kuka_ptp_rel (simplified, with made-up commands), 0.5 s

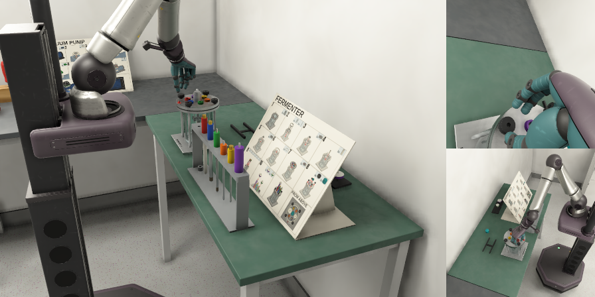R joints -6 39 51 115 84 -21 -105, 366 379 219, 0 0 -100, 59 81 0, 32, tips 15 23 125, 24 70 126, 6 70 125, -10 40 66, -21 39 59. Torso joints 802. Base. Camera 75 -1169 711, 26 86 -43, 96 -28 0

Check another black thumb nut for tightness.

PTP_REL {A1 -0.69, A2 2.07, A3 -1.01, A4 0.26, A5 -5.97, A6 -0.37, A7 4.74}
GRIP(32.0)
